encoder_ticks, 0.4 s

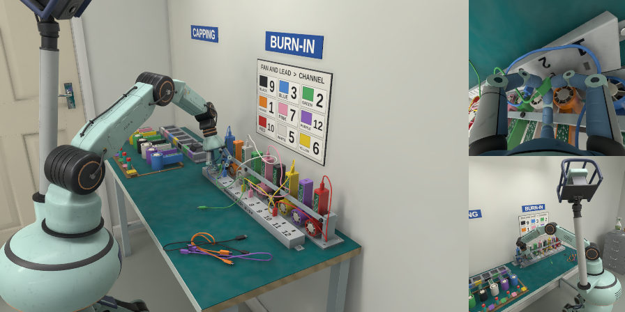R joints -32 49 65 -28 67 18, 539 247 50, 8 -35 -93, 90 43 -8, 15, tips 0 -17 132, 14 8 132, -11 8 132. Torso joints 208. Base. Camera -125 -1047 683, 46 81 -37, 87 -50 -1
1689,2607,2784,1734,2812,2255,15,0,-17,132,14,8,132,-11,8,132,208,0,0,2048

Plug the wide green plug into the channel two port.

1679,2584,2834,1700,2769,2302,0,0,-13,130,11,6,129,-6,4,129,208,0,0,2048
